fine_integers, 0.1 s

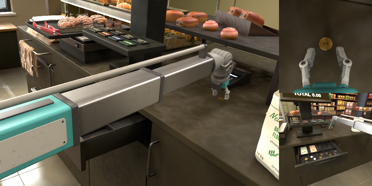R 359 -1027 1024, 16 -40 -90, -93 -35 -1, 40. Camera -363 -195 1499, 78 -47 -42, -49 -87 6
35900,-102701,102440,23384,-16164,5398,4031

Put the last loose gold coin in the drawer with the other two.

36291,-103771,101716,23863,-16478,4462,4032
